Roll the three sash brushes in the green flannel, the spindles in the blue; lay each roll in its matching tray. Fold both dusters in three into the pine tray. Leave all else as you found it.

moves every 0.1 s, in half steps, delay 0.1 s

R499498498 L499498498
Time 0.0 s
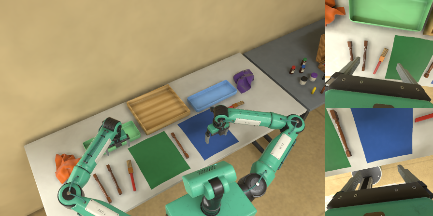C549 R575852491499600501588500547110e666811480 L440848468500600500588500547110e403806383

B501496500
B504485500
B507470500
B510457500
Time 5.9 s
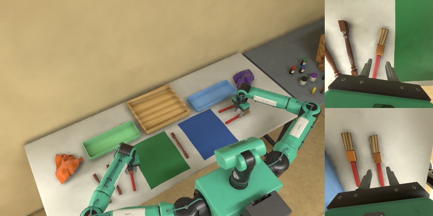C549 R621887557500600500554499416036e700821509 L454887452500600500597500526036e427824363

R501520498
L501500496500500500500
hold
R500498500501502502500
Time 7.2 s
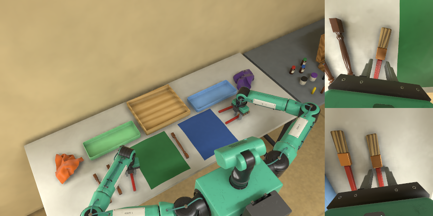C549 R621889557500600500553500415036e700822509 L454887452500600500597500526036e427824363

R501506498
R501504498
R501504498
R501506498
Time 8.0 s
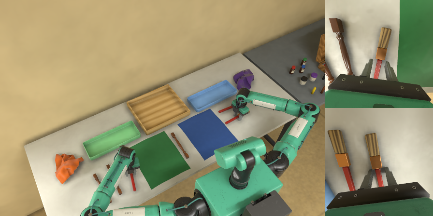C549 R621890557500600500553500415036e700822509 L454888452500600500597500526036e427824363

hold
hold
R501496498
R501494498
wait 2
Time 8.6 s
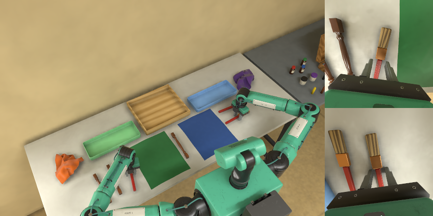C549 R621889557500600500553500415036e700822509 L454887452500600500597500526036e427824363

hold
L501500498
L501502498
L499506498
L500506500
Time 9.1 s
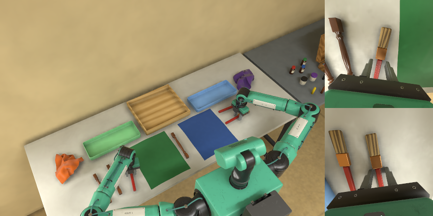C549 R621889557500600500553500415036e700822509 L454888452500600500597500526036e427824363

L502506499
L501504498
L501506498
L499506498
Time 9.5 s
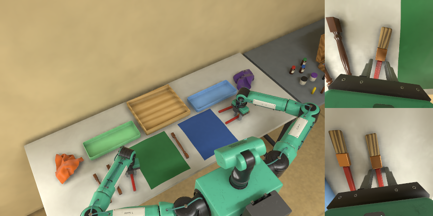C549 R621889557500600500553500415036e700822509 L454890452500600500597500526036e427825363

L499506498
L499504498
L501504498
L502506499
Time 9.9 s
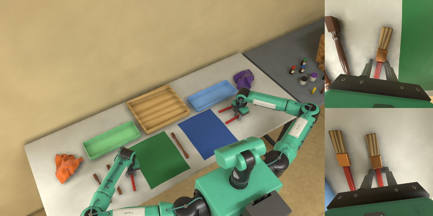C549 R621889557500600500553500415036e700822509 L454891452500600500597500526036e427825364

L501498498
hold
hold
hold
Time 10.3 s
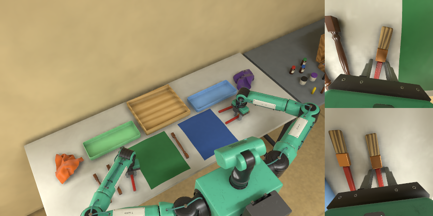C549 R621889557500600500553500415036e700822509 L454891452500600500597500526036e427825363

hold
hold
R501498498500500500464 L500498500500500500464
hold
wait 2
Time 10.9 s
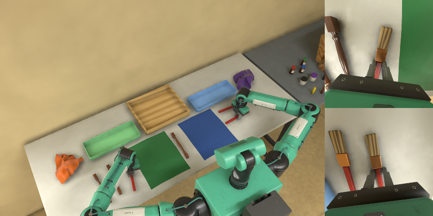C549 R621889557500600500553500415015e700822509 L454891452500600500597500526015e427825364

hold
hold
R498476499 L501484498
R495454497 L499466496
R479432487 L496444495
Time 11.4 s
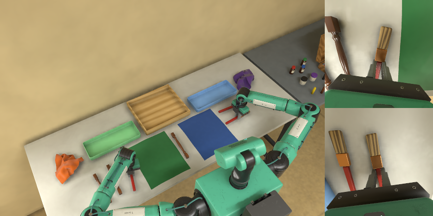C549 R620885557500600500553500415015e700821509 L454888452500600500597500526015e427824363

R460426479 L494432495
R435448465 L487442498500506500500
R418478456 L481460500500514500500
R409496448e443486538 L482476501500520500500
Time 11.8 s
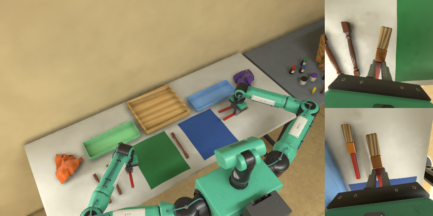C549 R608875550500600500553500415015e693819514 L452876452500600500598500521015e427822362

R409498448500502500500 L485486500500524500500
R409496448 L487490500500526500500
R409498448 L487492500500526500500
R409498448 L487494500501526502500
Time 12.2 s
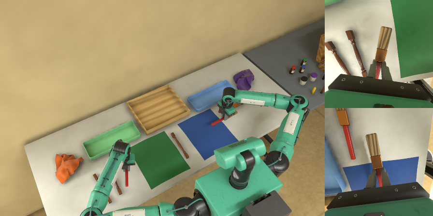C549 R588874540500600500553500415015e679816522 L448874452500600500600500503015e427822361

R410500450e416494534 L487494500501528502500
R410498450e413492531 L485494500500528500500
R410498450e412494527 L484494501500526500500
R409498448e405496523 L483496499500526500500
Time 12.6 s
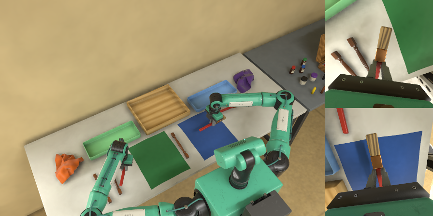C549 R571874530500600500553499415015e661815528 L445874453500600500599500485015e427821361

R410498450502502501500e405496519 L484494501500526500500
R410498450e402494513 L484494501500526500500
R410498450 L484494501501526502500
R410498450 L484496501501528502500
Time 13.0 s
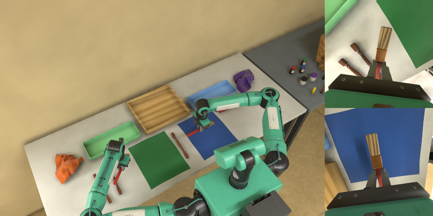C549 R548875518500600500552500414015e640813531 L441873453500600500593500464015e427821361

R410498450 L484496501500528500500
R411498450 L484494501500526500500
R411498450 L485494500500526500500
R410498450e398496481 L485494500500526500500e501494502
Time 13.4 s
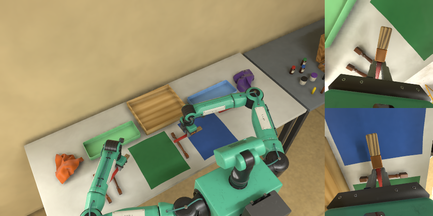C549 R531874509500600500552500414015e619814530 L437872453500600500586500448015e427821361

R410498450 L484494501500526500500e500492506
R411498450 L484494503501526502500
R412498452502502501500 L486494502501526502500
R412500452 L485494500500528500500
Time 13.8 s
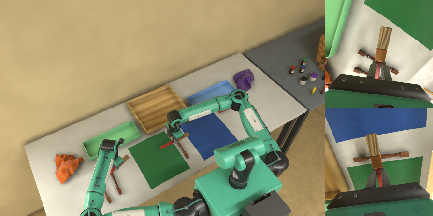C549 R509875497500600500551500414015e598813523 L433872454500600500572500431015e427820361

R412504452 L484494501500528500500
R419526454 L484494501500526500500
R431546460 L486494502500524500500
R456554474 L490494501500522500500
